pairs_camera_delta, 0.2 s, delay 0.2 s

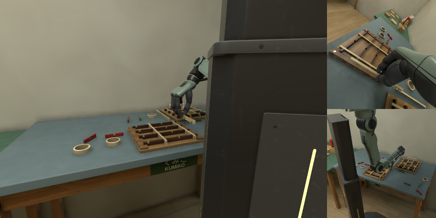R 94 20 825, 3 97 24, -94 11 -33, 4, tips 19 43 149, 31 66 151, 8 67 150, -13 50 72. Base. Camera 278, 0 -98 -22

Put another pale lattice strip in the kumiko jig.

position x=-52 y=+15 z=-66 rotation rx=+0.2 ry=-0.3 rz=-0.1 grip=-4 thumb thumb_x=+1 thumb_y=+6 thumb_z=-2 index index_x=-1 index_y=-4 index_z=-1 middle middle_x=+0 middle_y=-3 middle_z=-1 ring ring_x=+0 ring_y=+0 ring_z=+0 | base forward=+0 left=+0 turn_left=+0.0
